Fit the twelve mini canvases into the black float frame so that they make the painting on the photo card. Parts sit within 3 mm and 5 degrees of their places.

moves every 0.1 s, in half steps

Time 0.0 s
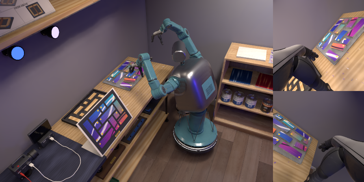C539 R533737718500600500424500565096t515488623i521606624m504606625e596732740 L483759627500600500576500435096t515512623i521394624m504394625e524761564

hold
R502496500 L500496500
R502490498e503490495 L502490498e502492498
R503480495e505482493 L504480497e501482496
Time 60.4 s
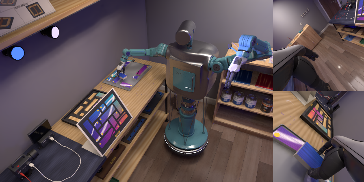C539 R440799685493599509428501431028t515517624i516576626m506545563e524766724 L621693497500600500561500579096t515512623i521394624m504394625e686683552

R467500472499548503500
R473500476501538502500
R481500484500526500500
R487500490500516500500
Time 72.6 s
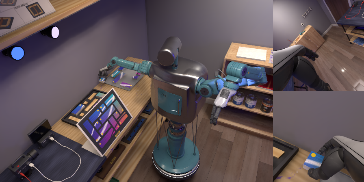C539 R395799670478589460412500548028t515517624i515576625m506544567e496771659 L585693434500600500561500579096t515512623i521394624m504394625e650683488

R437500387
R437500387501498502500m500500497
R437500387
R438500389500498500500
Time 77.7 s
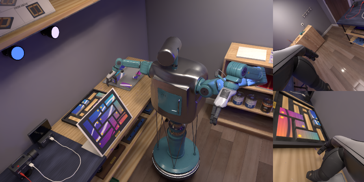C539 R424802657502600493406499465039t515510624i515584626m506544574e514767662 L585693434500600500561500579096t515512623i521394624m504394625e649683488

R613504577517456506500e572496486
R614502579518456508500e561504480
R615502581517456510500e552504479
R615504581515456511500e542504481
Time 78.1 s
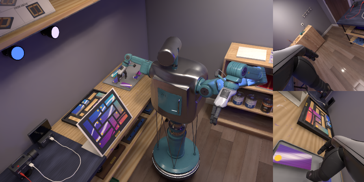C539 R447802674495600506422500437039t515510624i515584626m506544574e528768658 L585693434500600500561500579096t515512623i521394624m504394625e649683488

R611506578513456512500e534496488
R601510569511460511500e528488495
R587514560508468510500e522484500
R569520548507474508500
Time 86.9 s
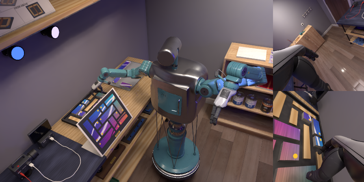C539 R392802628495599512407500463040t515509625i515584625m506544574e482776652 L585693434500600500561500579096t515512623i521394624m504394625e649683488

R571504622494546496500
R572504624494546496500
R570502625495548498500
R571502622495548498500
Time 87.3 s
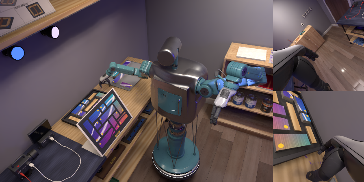C539 R407803654500600508400500496040t515509625i515584625m506544574e499778654 L585693434500600500561500579096t515512623i521394624m504394625e649683488

R571502622496546500500
R571502622494546500500
R568504621494546500500
R564506610496540501500
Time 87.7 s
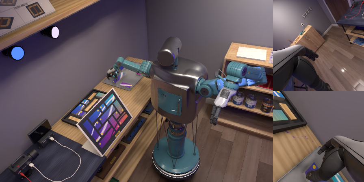C539 R422803679501600503404500529040t515509625i515584625m506544574e510778654 L585693434500600500561500579096t515512623i521394624m504394625e649683488

R555510594496536501500
R543516575498528501500
R531520556498522501500
R520522533500514500500
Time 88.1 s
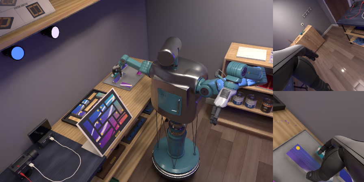C539 R431806696501600500413501549040t515509625i515584625m506544574e514778654 L585693434500600500561500579096t515512623i521394624m504394625e649683488

R510520515
R501512504
hold
hold
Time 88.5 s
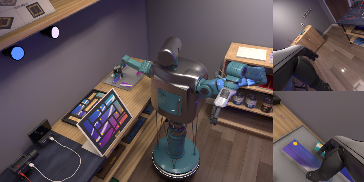C539 R432808698501600500414500551040t515509625i515584625m506544574e514778653 L585693434500600500561500579096t515512623i521394624m504394625e649683488

R500502500
R502508499
R502516499
R502522499
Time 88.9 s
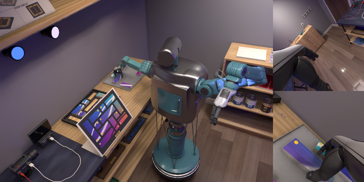C539 R432811698501600500414500551040t515509625i515584625m506544574e515779653 L585693434500600500561500579096t515512623i521394624m504394625e649683488

R500522500t500502500i500497500
R500518500t500508500i500491500
R500510500t500502500i500497500
R500506500499502503500t501505500i501495500m500500499
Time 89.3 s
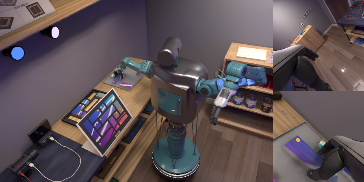C539 R433814698500600500414500551033t515513625i515579625m506544574e515780652 L585693434500600500561500579096t515512623i521394624m504394625e649683488

Rt500501500m500500501
R500500500500500500500t500503500i500495500m500500501
R500496500t500502500i500498500
R500482500t501508499i501492499m500500497
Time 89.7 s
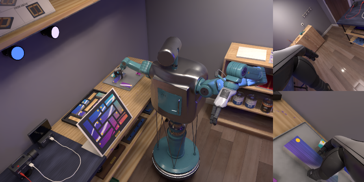C539 R433814698500600500414500552031t515514625i515577625m506544575e515780651 L585693434500600500561500579096t515512623i521394624m504394625e649683488

R500464500t501514498i501487498
R495446493t501516497i501485497m500500497
R488438481t501517497i502483497m500500497
R470446452i502483497m500500497
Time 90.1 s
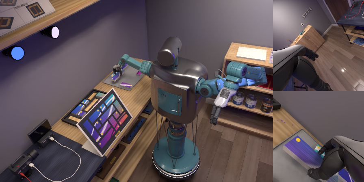C539 R431802695500600500414500552028t515516624i515576625m506544570e514777654 L585693434500600500561500579096t515512623i521394624m504394625e649683488

R452462422500498500500m500500497
R441480401m500500497
R435492392500498500500
R434498389m500500497
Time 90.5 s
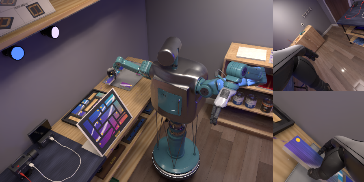C539 R418799674500600500414500551028t515516624i515576625m506544567e507779653 L585693434500600500561500579096t515512623i521394624m504394625e649683488

R433498387498498501500
R433498387m500500497
R431500388500496500500
R432500389
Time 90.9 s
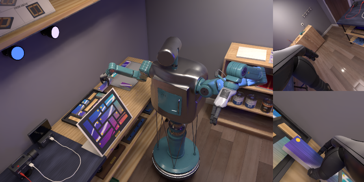C539 R404799650500600500413500549028t515516624i515576625m506544564e493782649 L585693434500600500561500579096t515512623i521394624m504394625e649683488

R434500389m500501499
R434500389498498501500
R434500389498496501500
R434500389
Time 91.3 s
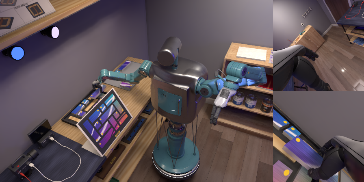C539 R390799627500600500412500548029t515516624i515576625m506545563e475782642 L585693434500600500561500579096t515512623i521394624m504394625e649683488

R434502391
R440508399500498500500
R450514412e442484459
R465528439
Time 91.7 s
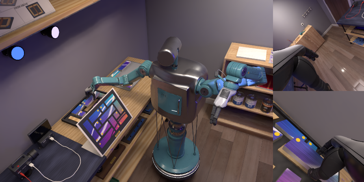C539 R379801607500600501412500547029t515516624i515576625m506545563e460778632 L585693434500600500561500579096t515512623i521394624m504394625e649683488

R479538463498498501500
R491538484
R499528496
hold
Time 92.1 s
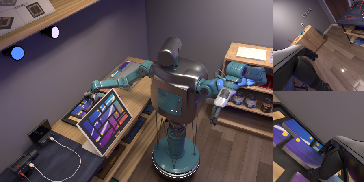C539 R377808604501600500412500547029t515516624i515576625m506545563e459780629 L585693434500600500561500579096t515512623i521394624m504394625e649683488

hold
R500500500
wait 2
R500502500
R500506500499498503500
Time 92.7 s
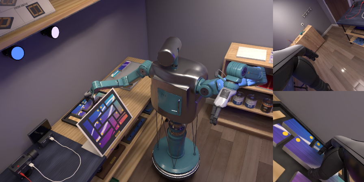C539 R377808604500600500411500546029t515516624i515576625m506545563e459780629 L585693434500600500561500579096t515512623i521394624m504394625e649683488

R500510500
R500512500
R500514500498500501500
R500512500
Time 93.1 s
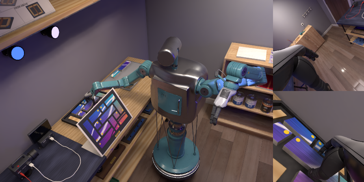C539 R377811603499600499411500546029t515516624i515576625m506545563e461781629 L585693434500600500561500579096t515512623i521394624m504394625e649683488

R500512500
R500512500
R500508500
R500504500
hold
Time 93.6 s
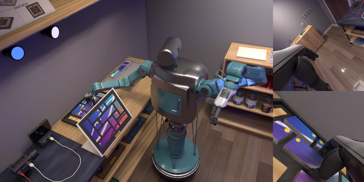C539 R377813603499600499411499546029t515516624i515575625m506545563e461782629 L585693434500600500561500579096t515512623i521394624m504394625e649683488

hold
Rt500508499i501491499
Rt500499500i500499500
Ri500501500
Rt500499500i500502500
Rt500498500i500502500
hold
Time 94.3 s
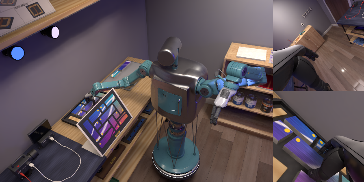C539 R377813603499600499411499546031t515515624i515577625m506545563e461782629 L585693434500600500561500579096t515512623i521394624m504394625e649683488

R500494500i500502500
R500476500t500497500
R512460508498494501500i500502500
R532456526496482501500t500499500m500500502
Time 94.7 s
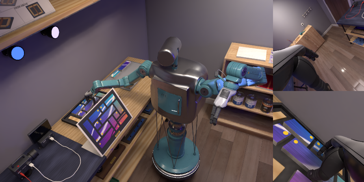C539 R379807605498600498410500543034t515513624i515579625m506545563e461781630 L585693433500600500561500579096t515512623i521394624m504394625e649683488

R557466546491466504500t500496500i500505500m500499506
R577480564486454503500m500500506
R592490579484446502500t500497500m500500506
R600496587483440500500t500499500m500500505
